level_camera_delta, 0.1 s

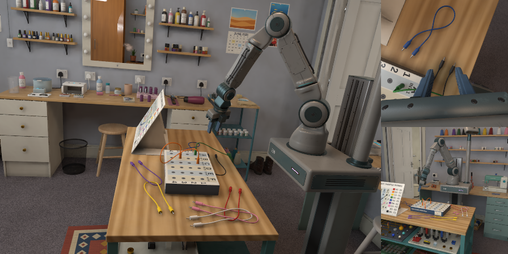R 157 439 1429, -12 93 34, 83 -9 55, 41. Base. Camera 1393, 3 29 96, 100 -9 0

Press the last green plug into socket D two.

R531504544498479503500 B500500500
